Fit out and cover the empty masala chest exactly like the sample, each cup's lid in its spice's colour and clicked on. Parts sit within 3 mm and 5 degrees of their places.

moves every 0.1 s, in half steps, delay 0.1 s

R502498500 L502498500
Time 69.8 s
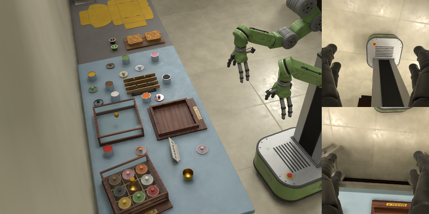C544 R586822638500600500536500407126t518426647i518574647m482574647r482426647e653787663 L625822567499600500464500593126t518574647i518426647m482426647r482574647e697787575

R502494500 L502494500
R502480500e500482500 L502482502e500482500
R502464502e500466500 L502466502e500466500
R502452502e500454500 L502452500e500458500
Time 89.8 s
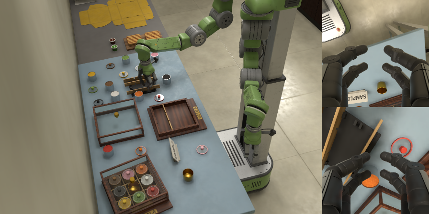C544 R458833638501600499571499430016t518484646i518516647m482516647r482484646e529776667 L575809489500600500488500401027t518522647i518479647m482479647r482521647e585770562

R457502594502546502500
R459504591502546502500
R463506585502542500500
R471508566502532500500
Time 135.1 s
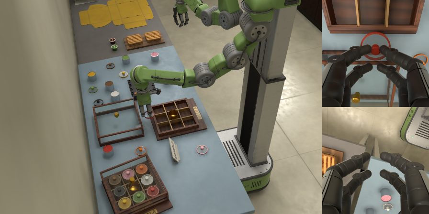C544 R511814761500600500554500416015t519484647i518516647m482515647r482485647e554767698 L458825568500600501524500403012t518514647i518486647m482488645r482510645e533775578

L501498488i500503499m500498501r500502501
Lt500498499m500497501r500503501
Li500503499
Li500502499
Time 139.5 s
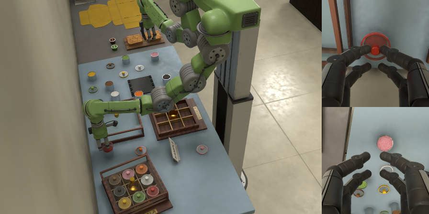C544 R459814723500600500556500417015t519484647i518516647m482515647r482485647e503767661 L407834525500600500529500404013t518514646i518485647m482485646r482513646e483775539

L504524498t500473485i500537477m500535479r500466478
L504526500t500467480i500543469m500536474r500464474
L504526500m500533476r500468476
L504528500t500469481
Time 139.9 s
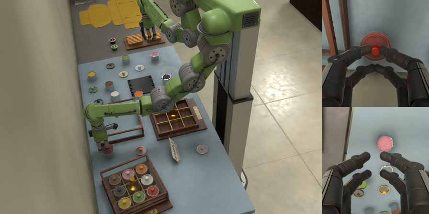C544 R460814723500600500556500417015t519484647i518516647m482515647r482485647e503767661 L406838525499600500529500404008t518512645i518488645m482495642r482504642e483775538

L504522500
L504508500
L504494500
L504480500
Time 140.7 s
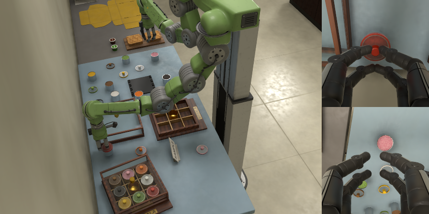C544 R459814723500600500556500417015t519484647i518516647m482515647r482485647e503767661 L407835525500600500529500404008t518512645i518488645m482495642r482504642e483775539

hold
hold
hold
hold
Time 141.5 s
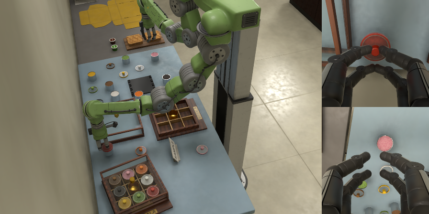C544 R459814723500600500556500417015t519484647i518516647m482515647r482485647e503767661 L407835525500600500529500404008t518512645i518488645m482495642r482504642e483775539

L502512498t500476487i500534480m500526484r500475484
L504508500t500491497i500513495m500510496r500491496
L504504500t500501500i500500501m500500501r500500501
Lt500501500i500499500m500499500r500501500
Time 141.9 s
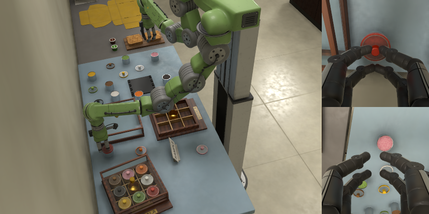C544 R459814723500600500556500417015t519484647i518516647m482515647r482485647e503767661 L407838525500600500529500404010t518513646i518487646m482494643r482505643e483775539

Lt500501499i500499499m500499499r500501499
Lt500501499i500498499m500499499r500501499
L502498498t500505500i500495500m500494501r500507501
L502494498t500507500i500493500m500491502r500510502
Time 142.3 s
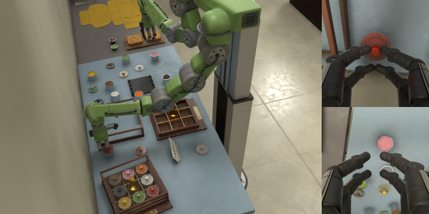C544 R459814723500600500556500417015t519484647i518516647m482515647r482485647e503767661 L407838525500600500529500404014t518515645i518485646m482492643r482507643e483775539

Lt500505501i500495501m500490503r500511503
Lm500492503r500509503
Lm500494502
Lr500503501
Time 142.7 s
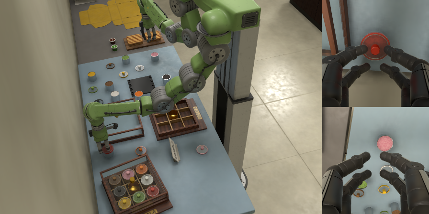C544 R459814723500600500556500417015t519484647i518516647m482515647r482485647e503767661 L407837525500600500529500404026t518521646i518479646m482482646r482518645e483775539

Lr500502500
hold
L500498500502500500500r500501500
L498498500t500498500i500502500m500503500r500498500
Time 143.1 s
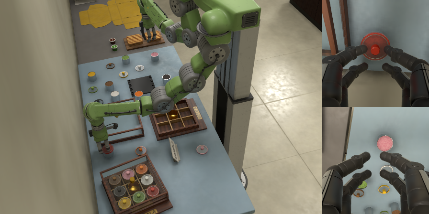C544 R459814723500600500556500417015t519484647i518516647m482515647r482485647e503767661 L407838525500600500529500404026t518521646i518479646m482479646r482521646e483775539

Lt500496500i500505500m500505500r500496500
L502502498t500496500
Lt500496500i500505500m500505500r500496500
Lt500496500i500505500m500505500r500496500
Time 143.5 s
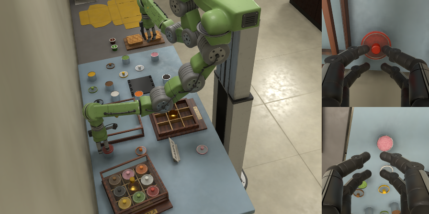C544 R459814723500600500556500417015t519484647i518516647m482515647r482485647e503767661 L406838525500600501529501404018t518517646i518483646m482483647r482518646e482774538

Lt500496500i500505500m500505500r500496500
Lt500498500i500505500m500505500r500496500
Lt500501500i500500499r500496500
Lt500499499i500502499m500501499r500499500
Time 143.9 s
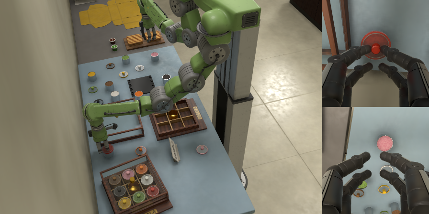C544 R459814723500600500556500417015t519484647i518516647m482515647r482485647e503767661 L406838525500600501529501404013t518515647i518486647m482489647r482513646e482774538

Lt500486494i500519491m500517491r500484492
Lt500474487i500535480m500531480r500469481
Lt500467480i500544468m500539470r500461471
Li500543469m500534474r500465474
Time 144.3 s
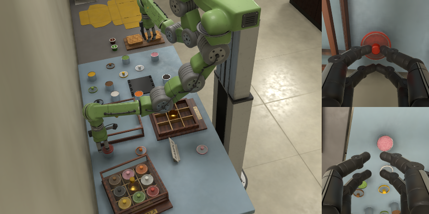C544 R459814723500600500556500417015t519484647i518516647m482515647r482485647e503767661 L406838525500600501529501404010t518513646i518487646m482496643r482506643e482775538

Lt500470482i500542471m500533476r500466476
Lm500532477r500467477
L504496500t500473485i500539475m500529480r500470480
Lt500479490i500532482m500522487r500477487
Lt500485494i500524489m500514493r500485493
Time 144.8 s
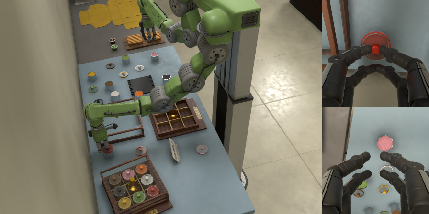C544 R459814723500600500556500417015t519484647i518516647m482515647r482485647e503767661 L406838525500600501529501404009t518512646i518487646m482497642r482506643e483775538

Lt500487495i500521491m500512495r500488495
hold
Li500520491m500512494r500488494
L502484498t500487495i500518492m500510495r500489495
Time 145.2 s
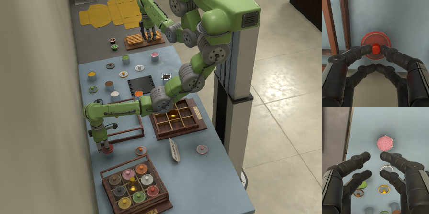C544 R459814723500600500556500417015t519484647i518516647m482515647r482485647e503767661 L406838525500600501529501404010t518514646i518487646m482496644r482507644e483775538

L502458498r500490495
L508432503i500517492m500509495
L519416513500500498500t500487494i500518492m500510495r500489495
L538418527t500485493i500521490m500513493r500486493
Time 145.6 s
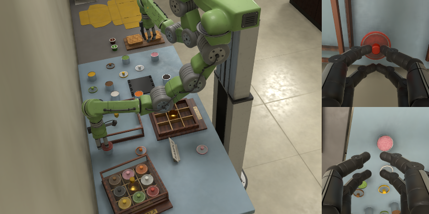C544 R459814723500600500556500417015t519484647i518516647m482515647r482485647e503767661 L407827526499600500529501404011t518514647i518487646m482496644r482507644e484774539

L560432545t500483491i500524488m500516491r500484491
L575450560t500481490i500527486m500518489r500481489
L581464566t500479489i500530484m500521487r500478487
L586476568t500476487i500534480m500525484r500474484
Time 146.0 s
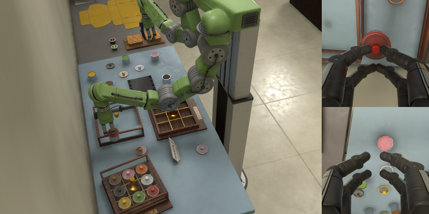C544 R459814723500600500556500417015t519484647i518516647m482515647r482485647e503767661 L418815534499600500529500404010t518513646i518487646m482496643r482507644e492776543

L586484568t500475486i500536478m500526482r500473482
L586488568
L588492567r500473483
L590496567
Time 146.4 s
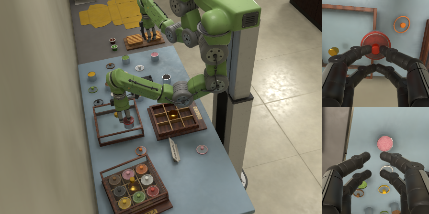C544 R459814723500600500556500417015t519484647i518516647m482515647r482485647e503767661 L438810551499600500529500404009t518513646i518487646m482497643r482506643e513776550

L590498567t500475486i500537477m500527482r500472482
L588500567
L588502567
L588504567
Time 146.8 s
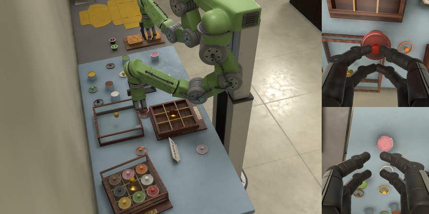C544 R459814723500600500556500417015t519484647i518516647m482515647r482485647e503767661 L457810565499600500529500404009t518513646i518487646m482497643r482506643e530776551

L590504569
L590506567
L588510567500500498500
L588516567
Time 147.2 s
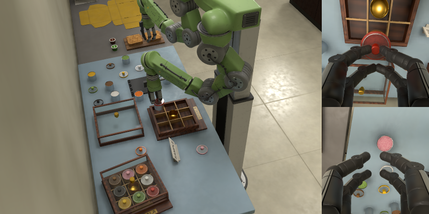C544 R459814723500600500556500417015t519484647i518516647m482515647r482485647e503767661 L474810578499600500529500404009t518513646i518487646m482497643r482506643e539776549

L587522565
Re500502500 L583530564e520500472
L579540558e512502475
Re500502500 L562546545e505518482
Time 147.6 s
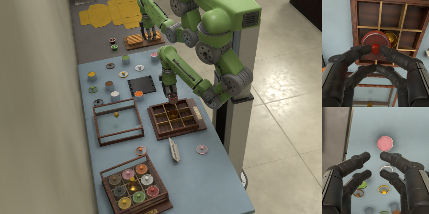C544 R459814723500600500556500417015t519484647i518516647m482515647r482485647e503767661 L494816594499600499529499404009t518513646i518487646m482497643r482506643e545778542

L538548527
L519534513
hold
hold
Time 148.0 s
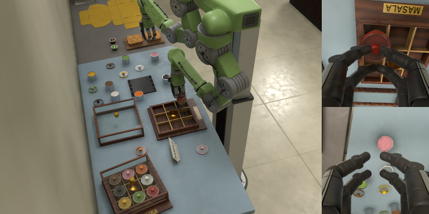C544 R459814723500600500556500417015t519484647i518516647m482515647r482485647e503767661 L501824600500600499529499404009t518513646i518487646m482497643r482506643e545782541

L502500498
hold
L502510498502500500500
L502526498504500500500
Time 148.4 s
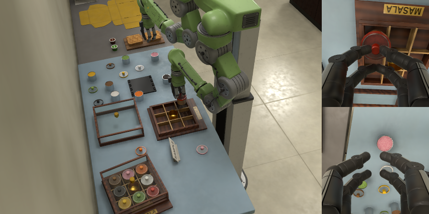C544 R459814723500600500556500417015t519484647i518516647m482515647r482485647e503767661 L501825600500600500529500404009t518513646i518487646m482497643r482506643e546783540

L502534498
L502534498502500502500
L502530498
L502522498
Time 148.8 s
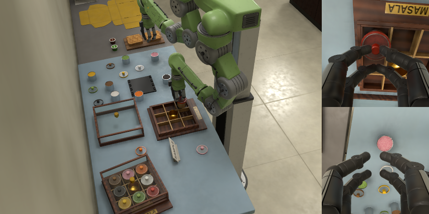C544 R459814723500600500556500417015t519484647i518516647m482515647r482485647e503767661 L501832600500600502529502404009t518513646i518487646m482497643r482506643e547787539

L502516498t500487494i500520490m500515492r500485492
L502508498t501500500i500501500m500501500r500499500
L502504498t500501500i500499500m500499500r500501500
Lt500501500i500499500m500499500r500501500
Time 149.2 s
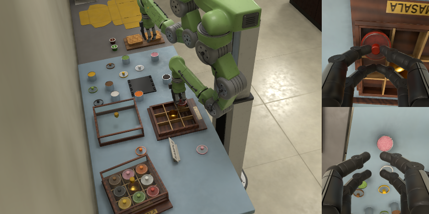C544 R459814723500600500556500417015t519484647i518516647m482515647r482485647e503767661 L501835600500600502529502404012t519514646i518486646m482496644r482508644e547787538

L502502498t500502500i500498500m500499500r500501500
Lt500503500i500498500m500498500r500502500
L502500498t500508500i500493500m500489501r500508501
L502498498t500509500i500491500m500487502r500510501
L502496498t500509501m500488502r500509502
Lt500503501i500498501m500492502
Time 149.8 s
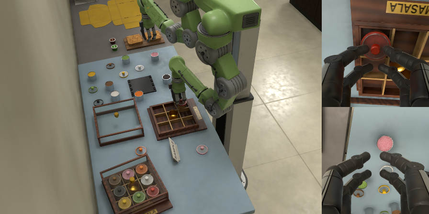C544 R459814723500600500556500417015t519484647i518516647m482515647r482485647e503767661 L501835600500600502529502404025t519521646i518480646m482487645r482515645e547787538

Lt500498500i500501500r500503501
Lt500497500
Li500501500r500502500
hold
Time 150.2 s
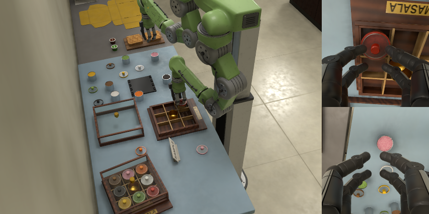C544 R459814723500600500556500417015t519484647i518516647m482515647r482485647e503767661 L501835600500600502529502404028t519522646i518478646m482479646r482520646e547787538

hold
L500502498
hold
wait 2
L502484498
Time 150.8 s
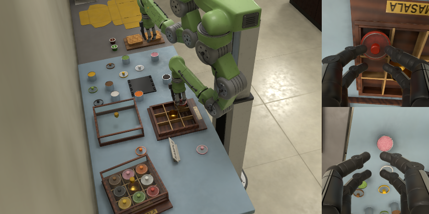C544 R459814723500600500556500417015t519484647i518516647m482515647r482485647e503767661 L501835600500600502529502404028t519522646i518478647m482479646r482522646e547787539

L500468496
L486464479
L471466458
L455474435
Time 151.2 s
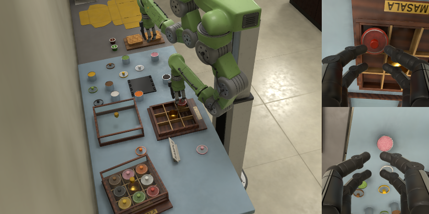C544 R459814723500600500556500417015t519484647i518516647m482515647r482485647e503767661 L499829597500600502529502404028t519522646i518478647m482479647r482522646e548785539

L444482420498500500500
L437488411e512480519
Re500498500 L435492409e502480526
L435496409
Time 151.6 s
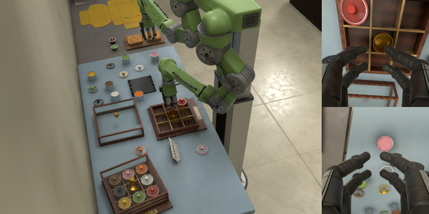C544 R459814723500600500556500417015t519484647i518516647m482515647r482485647e503767661 L488825582500600502529502404028t519522646i518478647m482479647r482522646e551782541

L435500409
L435500409496500500500
L435500409
L433504409
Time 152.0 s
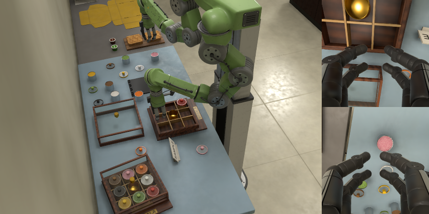C544 R459814723500600500556500417015t519484647i518516647m482515647r482485647e503767661 L473825563501600502529502404028t519522646i518478647m482479647r482522646e546780547

L433508407
L435512409496500502500
L437518411
L441532416
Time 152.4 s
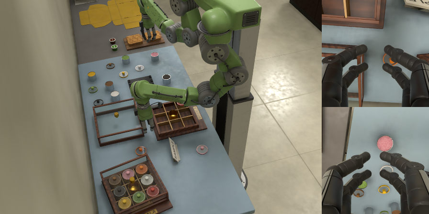C544 R459814723500600500556500417015t519484647i518516647m482515647r482485647e503767661 L459826543501600501529501404028t519522646i518478647m482479647r482522646e533780548

L448544426
L466548450
L484544475
L495526492
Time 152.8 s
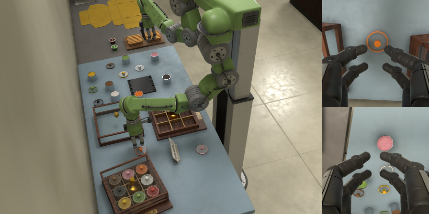C544 R459814723500600500556500417015t519484647i518516647m482515647r482485647e503767661 L448835528501600501529500404028t519522646i518478647m482479647r482522646e522781545

hold
L502500500
hold
L500502500
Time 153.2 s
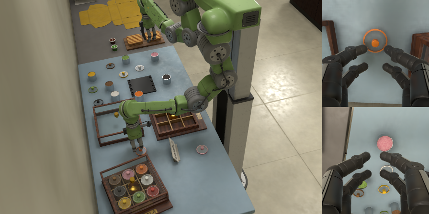C544 R459814723500600500556500417015t519484647i518516647m482515647r482485647e503767661 L447839527500600500529500404028t519522646i518478647m482479647r482522646e521783544

L500518500
L502534500
L502536500
L502530500t500498500i500503500m500503500r500498500
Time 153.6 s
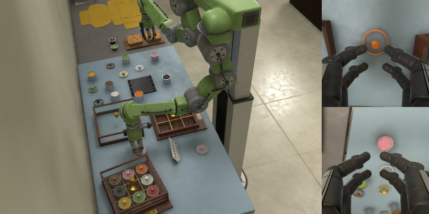C544 R459814723500600500556500417015t519484647i518516647m482515647r482485647e503767661 L446843527500600500529500404028t519522646i518478647m482479647r482522646e521784544

L502520500t500495500i500505500m500505500r500496500
L502508500i500505500
L502502500t500495500i500505500m500505500r500496500
Lt500496500i500504500r500496500
